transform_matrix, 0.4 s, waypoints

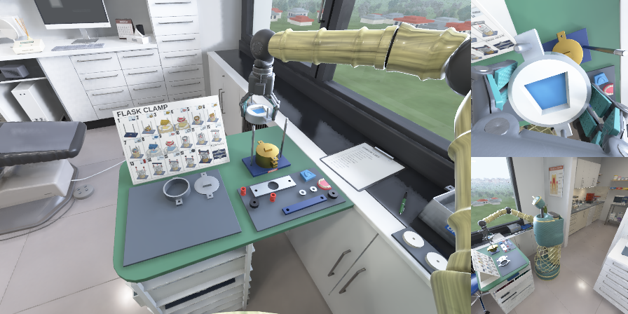R 831 -158 268, 0 1 -100, -31 -95 -1, 99. Base. Head -5 40. Camera 135 -9 656, 76 -7 -64, -9 -100 0
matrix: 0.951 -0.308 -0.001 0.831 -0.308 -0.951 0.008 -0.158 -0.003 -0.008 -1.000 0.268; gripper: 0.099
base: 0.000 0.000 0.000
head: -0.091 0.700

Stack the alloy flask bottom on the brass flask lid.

matrix: 0.951 -0.309 0.001 0.849 -0.309 -0.951 0.004 -0.213 0.000 -0.004 -1.000 0.244; gripper: 0.089
head: -0.093 0.700
